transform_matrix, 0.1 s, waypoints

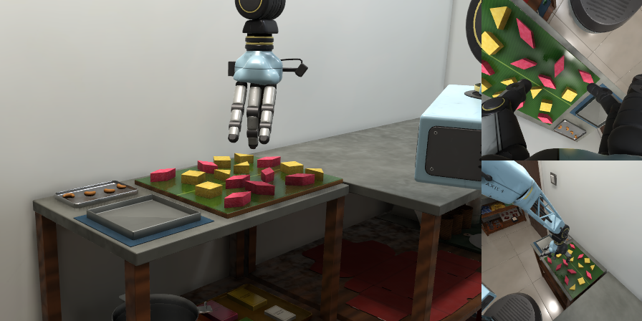R 559 -231 928, -2 3 -100, -25 97 3, 107, tips 0 -70 176, 30 125 157, 0 60 178, -30 125 157. Camera 99 906 1174, 39 -89 -24, -91 -41 2
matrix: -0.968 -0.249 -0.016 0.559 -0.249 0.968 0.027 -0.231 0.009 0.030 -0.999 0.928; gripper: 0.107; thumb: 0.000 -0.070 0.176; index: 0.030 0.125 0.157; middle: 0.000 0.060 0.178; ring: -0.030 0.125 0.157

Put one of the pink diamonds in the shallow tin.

matrix: -0.957 -0.291 -0.018 0.549 -0.291 0.956 0.027 -0.240 0.009 0.031 -0.999 0.896; gripper: 0.083; thumb: 0.000 -0.059 0.176; middle: 0.000 0.044 0.176
